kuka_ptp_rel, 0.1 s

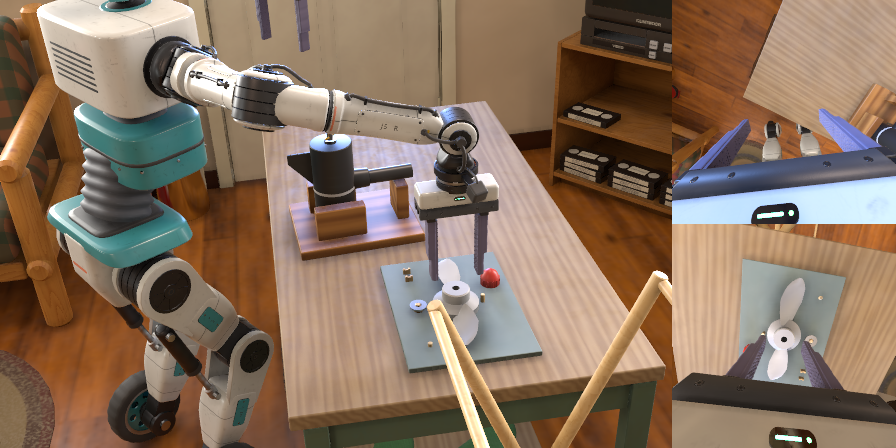R joints 53 109 -75 73 108 -74 -93, 204 -732 92, 0 0 -100, -82 58 0, 66. L joints 114 9 -91 80 113 -96 73, 441 -11 280, 0 0 -100, 0 -100 0, 128. Torso joints 328. Base. Camera -701 -1515 924, 54 66 -52, 74 -67 -8

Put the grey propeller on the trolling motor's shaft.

R: PTP_REL {A1 -0.06, A2 -0.52, A3 -1.23, A4 -0.26, A5 0.34, A6 1.25, A7 -0.17}
L: PTP_REL {A1 -0.01, A2 -0.07, A3 -0.01, A4 -0.09, A5 0.00, A6 -0.02, A7 -0.03}
